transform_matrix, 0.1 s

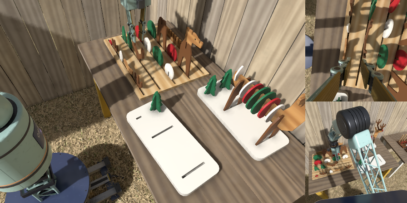R 727 206 237, 0 -1 -100, 100 3 0, 30. Base. Camera 336 -698 875, 31 57 -76, 89 -46 1
matrix: -0.026 1.000 -0.005 0.727 1.000 0.025 -0.014 0.206 -0.014 -0.005 -1.000 0.237; gripper: 0.030
base: 0.000 0.000 0.000

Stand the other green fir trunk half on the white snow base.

matrix: -0.014 1.000 0.003 0.738 1.000 0.014 0.001 0.262 0.001 0.003 -1.000 0.233
